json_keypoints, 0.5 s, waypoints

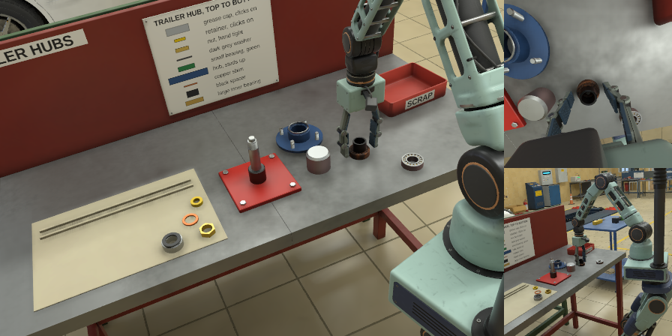R 467 -151 882, 1 0 -100, -25 -97 0, 70. Base. Camera -215 567 1619, 68 -39 -62, -59 -80 -13
{"arm": {"points": [466.0, -151.2, 1002.1, 478.6, -107.5, 882.3, 455.8, -194.7, 882.0]}, "base": [0.0, 0.0, 0.000]}

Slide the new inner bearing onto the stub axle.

{"arm": {"points": [428.1, -169.4, 1058.4, 441.2, -123.7, 938.5, 417.4, -215.0, 938.2]}, "base": [0.1, 0.0, 0.000]}
